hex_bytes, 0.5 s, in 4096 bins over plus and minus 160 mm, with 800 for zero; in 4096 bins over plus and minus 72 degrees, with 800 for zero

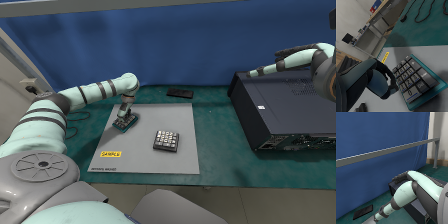R 199 155 246, -45 56 70, 83 -4 56, 81, tips 13 -10 103, 18 89 104, 3 90 105. L -250 532 396, 2 100 5, 48 -5 87, 0, tips 14 -34 90, 17 -42 91, 6 -37 61. Base. Camera 595, -5 77 63, 100 6 0

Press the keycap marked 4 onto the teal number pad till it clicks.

80580380D8008008000008008008008008008008008008006FE7DC5576F787B7F0A9E7E196283D7CA67E8318007FF81D800800800
